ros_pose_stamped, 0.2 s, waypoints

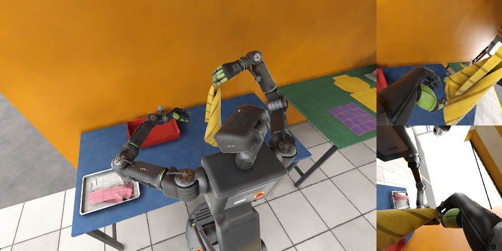R 453 -75 1365, 30 68 -67, -58 69 43, 0, tips 14 49 123, 23 54 126, 1 50 127, -12 47 122, -28 49 109. L 494 69 1127, -42 -84 -34, -90 45 0, 33, tips 15 -23 125, 21 -71 125, 4 -71 125, -12 -71 122, -27 -74 109. Base. Camera -243 296 1909, 64 -20 -74, -31 -95 -2
right_pose: {position: {x: 0.4529, y: -0.0752, z: 1.3648}, orientation: {x: -0.240, y: 0.882, z: 0.314, w: 0.256}}
right_gripper: {position: 0.0000}
right_thumb: {thumb_x: 0.0145, thumb_y: 0.0490, thumb_z: 0.1227}
right_index: {index_x: 0.0235, index_y: 0.0543, index_z: 0.1265}
right_middle: {middle_x: 0.0015, middle_y: 0.0496, middle_z: 0.1265}
right_ring: {ring_x: -0.0121, ring_y: 0.0471, ring_z: 0.1219}
right_little: {little_x: -0.0280, little_y: 0.0491, little_z: 0.1089}
left_pose: {position: {x: 0.4940, y: 0.0694, z: 1.1268}, orientation: {x: 0.431, y: -0.695, z: 0.302, w: 0.489}}
left_gripper: {position: 0.0333}
left_thumb: {thumb_x: 0.0151, thumb_y: -0.0229, thumb_z: 0.1245}
left_index: {index_x: 0.0208, index_y: -0.0713, index_z: 0.1250}
left_middle: {middle_x: 0.0043, middle_y: -0.0710, middle_z: 0.1251}
left_ring: {ring_x: -0.0125, ring_y: -0.0715, ring_z: 0.1219}
left_little: {little_x: -0.0272, little_y: -0.0736, little_z: 0.1094}
base: {forward: 0.0000, left: 0.0000, turn_left: 0.000}

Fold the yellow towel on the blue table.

right_pose: {position: {x: 0.4529, y: -0.0752, z: 1.3648}, orientation: {x: -0.241, y: 0.882, z: 0.314, w: 0.256}}
right_thumb: {thumb_x: 0.0195, thumb_y: 0.0781, thumb_z: 0.1055}
right_index: {index_x: 0.0188, index_y: 0.0320, index_z: 0.1160}
right_middle: {middle_x: 0.0052, middle_y: 0.0368, middle_z: 0.1191}
right_ring: {ring_x: -0.0120, ring_y: 0.0476, ring_z: 0.1219}
right_little: {little_x: -0.0279, little_y: 0.0497, little_z: 0.1089}
left_pose: {position: {x: 0.4941, y: 0.0697, z: 1.1268}, orientation: {x: 0.431, y: -0.695, z: 0.302, w: 0.489}}
left_gripper: {position: 0.0335}
left_thumb: {thumb_x: 0.0151, thumb_y: -0.0228, thumb_z: 0.1243}
left_index: {index_x: 0.0209, index_y: -0.0711, index_z: 0.1256}
left_middle: {middle_x: 0.0039, middle_y: -0.0711, middle_z: 0.1252}
left_ring: {ring_x: -0.0125, ring_y: -0.0714, ring_z: 0.1220}
left_little: {little_x: -0.0272, little_y: -0.0734, little_z: 0.1094}
base: {forward: 0.0001, left: -0.0002, turn_left: 0.000}
